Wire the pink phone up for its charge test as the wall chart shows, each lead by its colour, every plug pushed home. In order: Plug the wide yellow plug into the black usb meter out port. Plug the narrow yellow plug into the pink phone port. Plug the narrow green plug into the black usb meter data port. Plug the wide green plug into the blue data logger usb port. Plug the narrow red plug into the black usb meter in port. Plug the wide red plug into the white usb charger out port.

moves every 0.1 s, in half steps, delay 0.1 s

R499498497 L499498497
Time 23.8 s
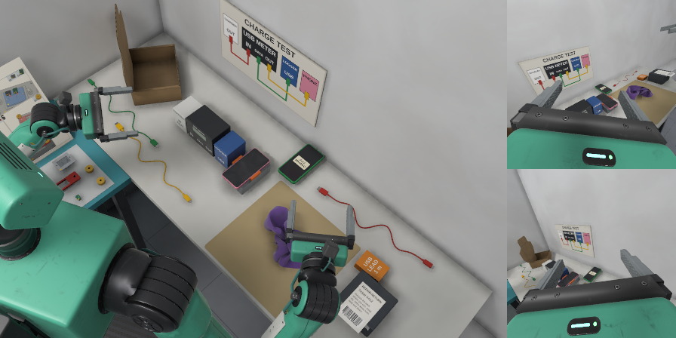C557 R545728375513507599599494487110e502808302 L431742451597507522519533407110e309796412

hold
L503494493499502497500
L510488487498506495500e503496508
L517480479495510490500e503492514
L522474472492514486500e506492517
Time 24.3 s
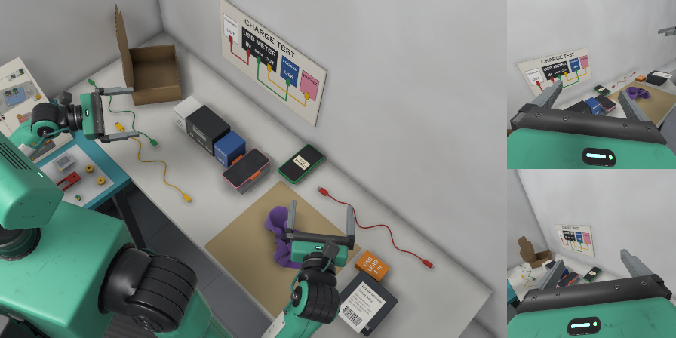C557 R546728375513507599599494487110e502808302 L433740449598504519517531406110e310795414

L526468465489518483500e511492521
L529460458486522480500e514488525
L531454454482524476500e516486530
L532450452478524474500e517482533
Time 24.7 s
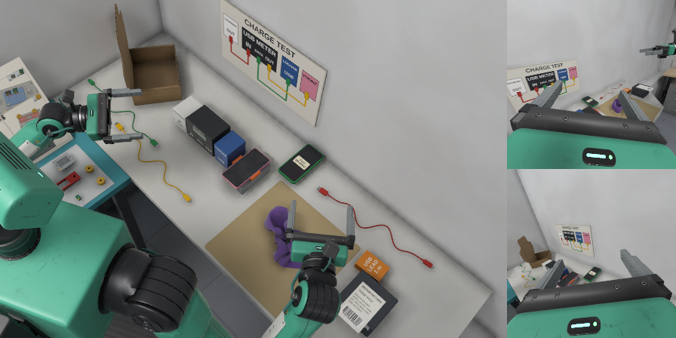C557 R546728375513507599599494487110e502808302 L439733442600492505507520402110e313793419

L532446452473526475500e520478536
L530444456469526475500e521474538
L530446462465526475500e522472543
L529448470460524476500e524470544
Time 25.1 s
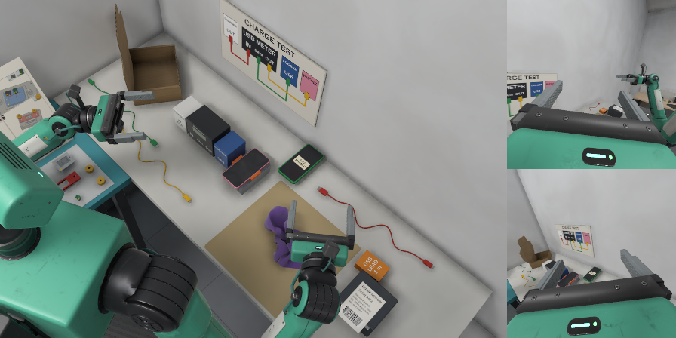C557 R546728375513507599599494487110e502808302 L446723433596475492492502400110e317789425

L530452484455520478500e526466544
L532462495450518485500e527464545
R496498499 L538476506446514490500e530460544
L544492519441508496500e530456544
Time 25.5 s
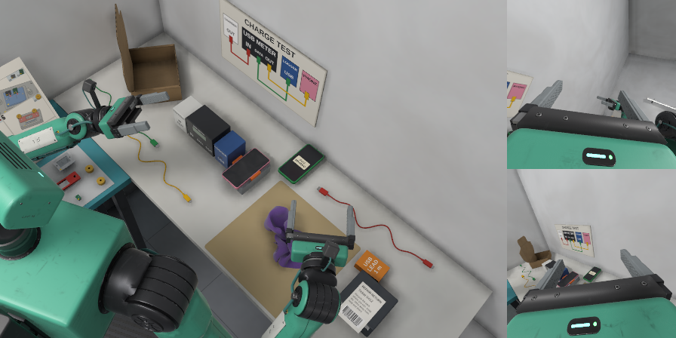C557 R546728375513507599599494487110e502808302 L453714430589456488474472408110e322781435

L548510532441502503500e528450543
L553534544441496513500e526446542
L555556552441490520500
L551582556442482529500
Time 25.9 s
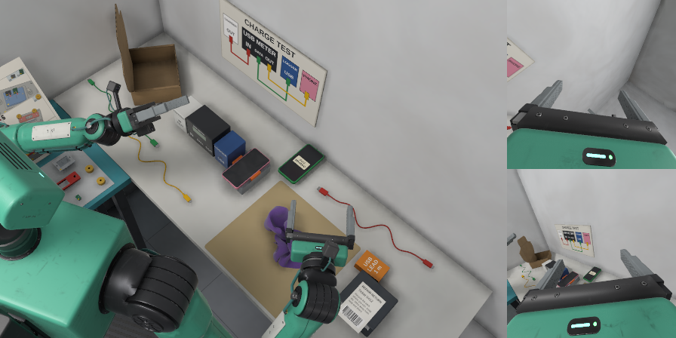C557 R546728375513507599599494487110e502808302 L466717438591459510475430433110e330768447

L541604561445476536500
L527622564451472543500e520428538
L507638565455468549500e521424534
L483644564460462553500e520424531
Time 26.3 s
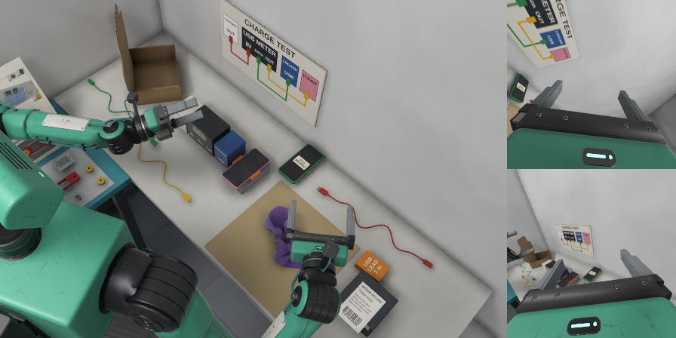C557 R546728375513507599599494487110e502808302 L475742452593494537508406466110e334754454

L458646563467460558500e520426527
L434640560472458560500e517426524
L411628558476456561500e518426520
L391614554480454563500e519428516
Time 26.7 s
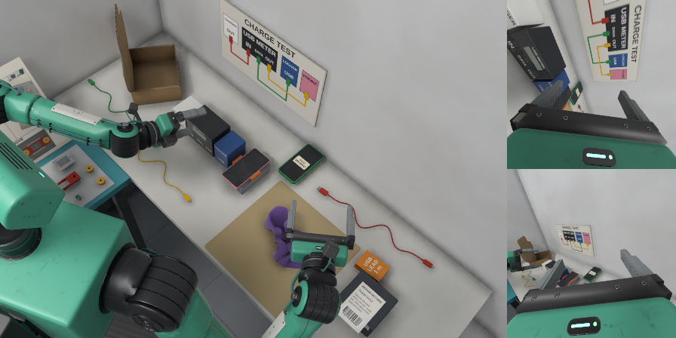C557 R546728375513507599599494487110e502808301 L467770464574536557548412494110e337742458

L376594548485456561500e515434512
L366572542488456560500e513436510
L364550535489458556500e512438507
L366532529492460555500e513442505
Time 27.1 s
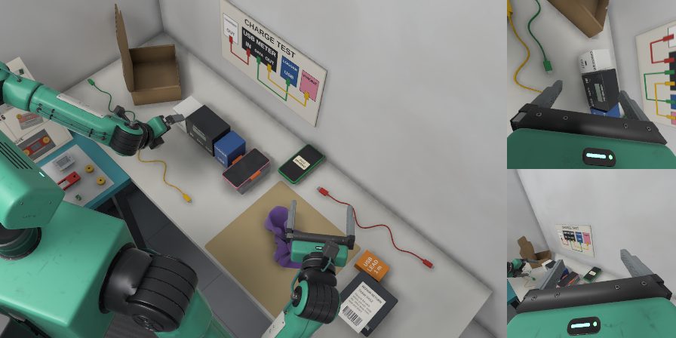C557 R546728375513507599599494487110e502808302 L441792475528568568578443524110e339728461

L372516521493464551500e512450502
Re499498502 L383502514495466545500e510456502
L395492511497470540500e511460500
Re502500501 L410486506497474535500e507468498
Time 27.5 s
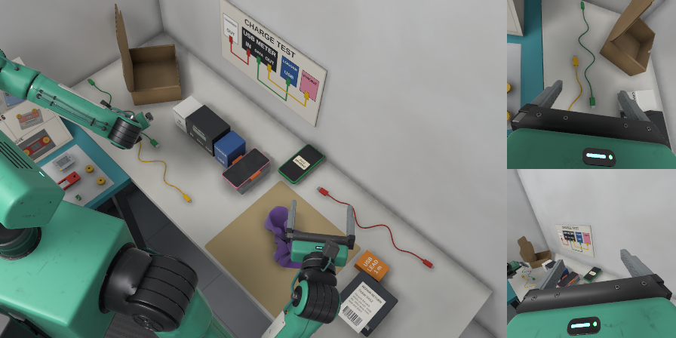C557 R546728375513507599599494487110e502808302 L413796481482573566583476550110e341716462

L425484501497478529500e507476498
L441486498498482523500e507480498
L455484500500486517500e503482499
L470488499499490513500e504490500
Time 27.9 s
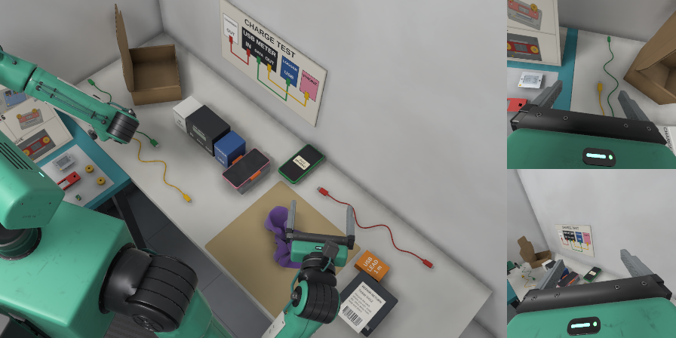C557 R546728375513507599599494487110e502808302 L394793482453566559576497565110e341709461

L484494498e504496500
hold
L499500497500500500500
hold
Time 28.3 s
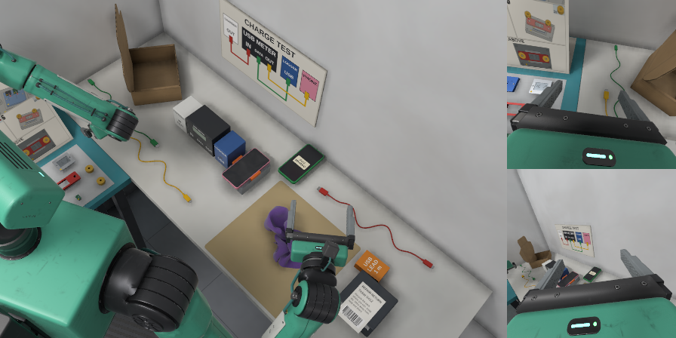C557 R545728375513507599599494487110e502808302 L392792482449564557574500567110e342708461

hold
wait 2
L497498497
hold
hold
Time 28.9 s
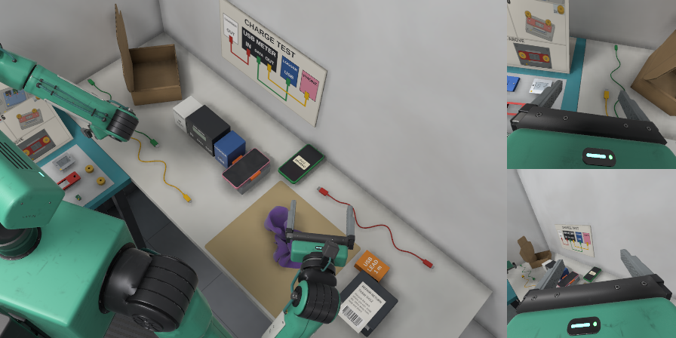C557 R546728375513507599599494487110e502808302 L392792481449564557574500567110e342708461

hold
R496496499
R492490503503496497500
R486478509507492492500e507496498
R476468517513488488500e511492494
R467456519517482485500e516492493
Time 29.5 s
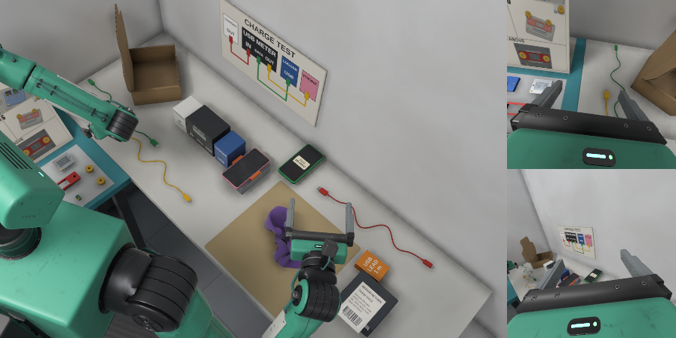C557 R544726377510504599599492490110e503808302 L392792482449564557574500567110e342708461

R459446523522478481500e521490495
R452438524529476481500e523488496
R446430522533474483500e527486496
R443422519537474482500e531482493
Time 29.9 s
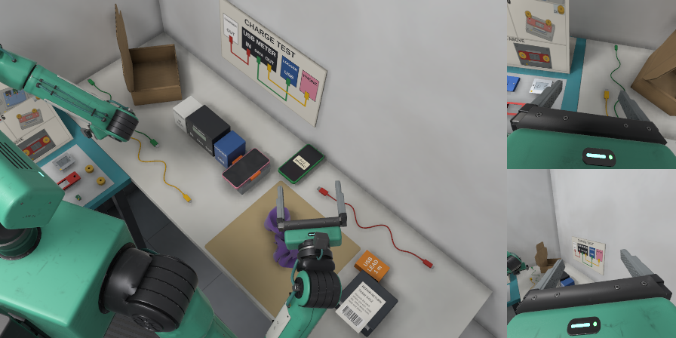C557 R535713383492485599597478505110e509804300 L392792482449564557574500567110e342708461

R444418512542474486500e533480492
R448416507544474491500e535478492
R457416505546478499500e539474494
R470420505545482507500e539472494
